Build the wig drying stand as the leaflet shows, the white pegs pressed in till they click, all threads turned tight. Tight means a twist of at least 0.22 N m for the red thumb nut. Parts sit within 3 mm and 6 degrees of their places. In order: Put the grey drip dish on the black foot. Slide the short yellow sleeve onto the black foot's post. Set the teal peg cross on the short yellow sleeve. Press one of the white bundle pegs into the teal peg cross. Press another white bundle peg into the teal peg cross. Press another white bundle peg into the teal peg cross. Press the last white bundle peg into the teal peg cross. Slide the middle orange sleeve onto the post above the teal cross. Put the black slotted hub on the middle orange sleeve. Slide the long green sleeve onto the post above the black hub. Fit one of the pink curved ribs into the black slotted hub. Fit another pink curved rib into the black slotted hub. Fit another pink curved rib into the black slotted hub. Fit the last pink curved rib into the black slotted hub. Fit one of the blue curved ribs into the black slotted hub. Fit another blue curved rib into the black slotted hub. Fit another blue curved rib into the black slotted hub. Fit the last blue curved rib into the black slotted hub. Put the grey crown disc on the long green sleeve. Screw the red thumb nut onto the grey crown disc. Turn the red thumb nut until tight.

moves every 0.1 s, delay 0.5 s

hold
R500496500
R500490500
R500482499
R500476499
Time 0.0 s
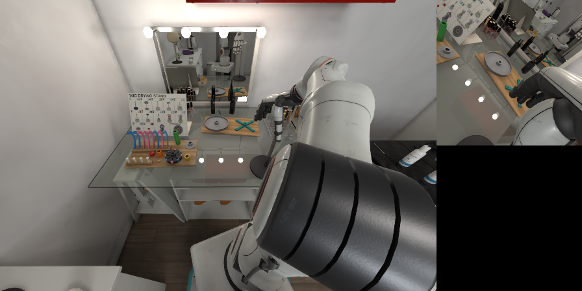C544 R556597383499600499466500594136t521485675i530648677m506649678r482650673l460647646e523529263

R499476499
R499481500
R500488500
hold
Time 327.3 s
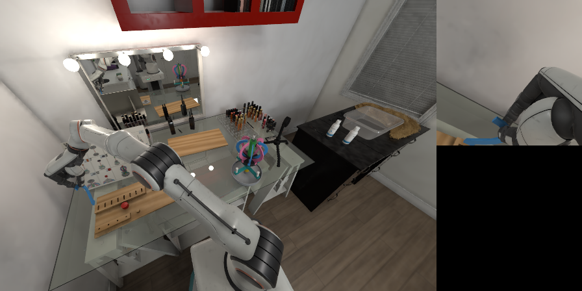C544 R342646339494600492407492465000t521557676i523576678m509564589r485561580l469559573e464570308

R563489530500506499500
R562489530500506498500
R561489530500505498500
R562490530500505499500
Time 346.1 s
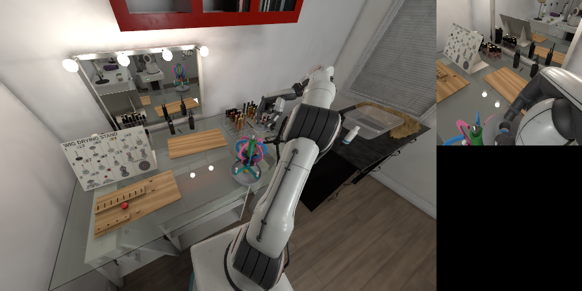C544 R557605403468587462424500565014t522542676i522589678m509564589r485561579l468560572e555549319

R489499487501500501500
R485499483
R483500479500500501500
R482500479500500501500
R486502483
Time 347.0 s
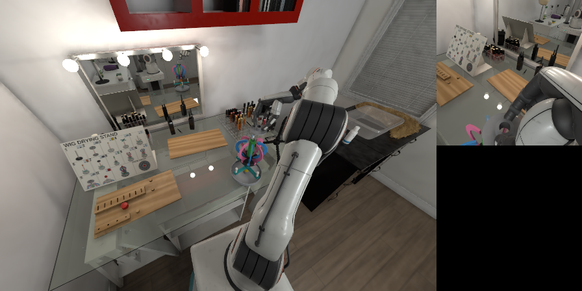C544 R550605395466586462424498565014t522542676i522589678m509564589r485561579l468560572e549541309

R500511499
R500512499
R500512499
R500510499t502530490i505471489
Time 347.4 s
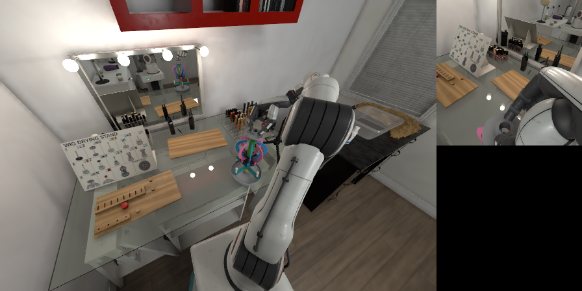C544 R546608391466586463424498565014t522542676i522589678m509564589r485561579l468560572e547539307

R500508499
R500506499
R500503499
hold
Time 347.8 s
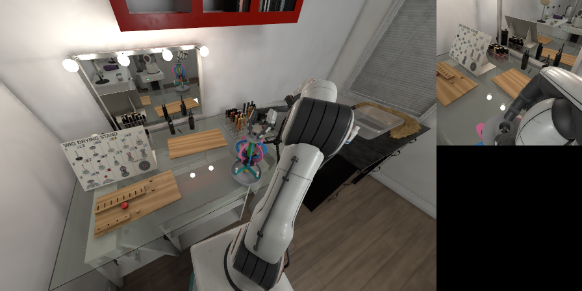C544 R546614391465586462424498565014t522542676i522589678m509564589r485561579l468560572e548540308

hold
hold
hold
R500500499t502515496i503485496
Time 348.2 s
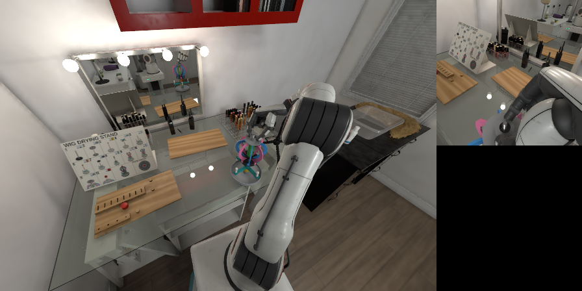C544 R546617391465586463424498565014t521542676i522590678m509564589r485561579l468560572e548540308

Rt500499500i500499500
Ri500501500
Rt500498500i499501500
Rt500499500i500501500
Rt500498500i500502500
Rt500491500i500509499m500497504r500498505l501497503
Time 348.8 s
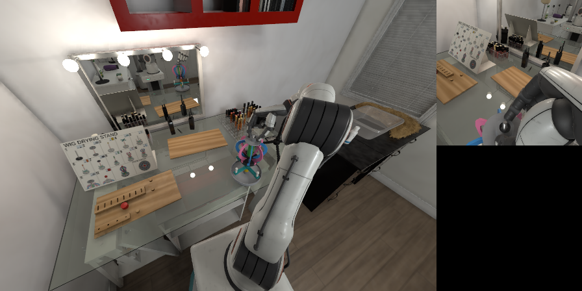C544 R546617391465586463424498565015t521541676i522591678m509564589r485561579l468560572e548540308

Rt500490500i500509499m500499505l500498504
Rt500491500i500506500m500499511r500497510l501497508
Rm500499510r500499506l501499505
Rt500500501m500500509r500500505
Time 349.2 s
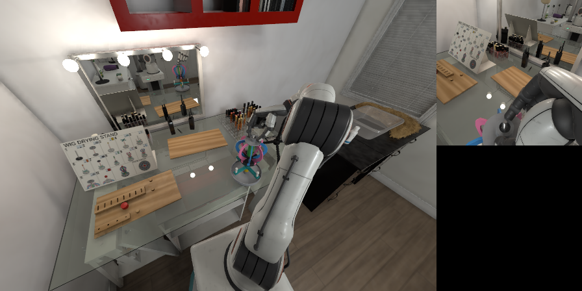C544 R546617391465586463424498565018t521539676i522593678m509564589r485561579l468560572e548540308

Rt500502500m500499504r500500503l501500502
Rm500501503r500500503l501500502
Rt500502500r500500503l500500502
Rm500501502r500499502l500500502
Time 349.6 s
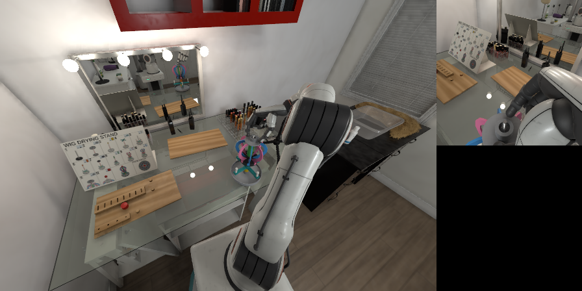C544 R546617391465586463424498565031t521529676i522602678m509562600r485558589l469556580e548540308

R499498499l500500502
R499493499r500499501e500494500
R500485499l501499501e500486500
R500477499e500480499
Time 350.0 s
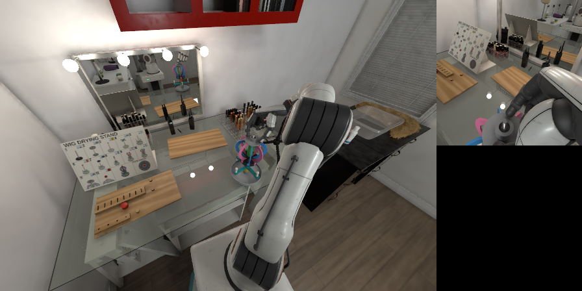C544 R546617391465586463424498565029t521531676i522602678m509562604r486558592l469556582e548540308

R500474499e499479499
R499475499e499479499
R499479499e500480500
R499481499e500480500
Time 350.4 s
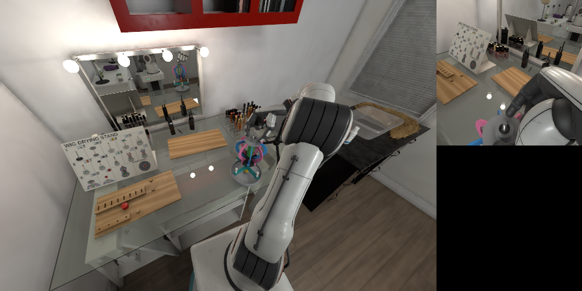C544 R546617391465586463424498565029t521532677i522602678m509562605r486557594l469556584e548540308

R500485499e501480501
R500492499e501487501
hold
hold
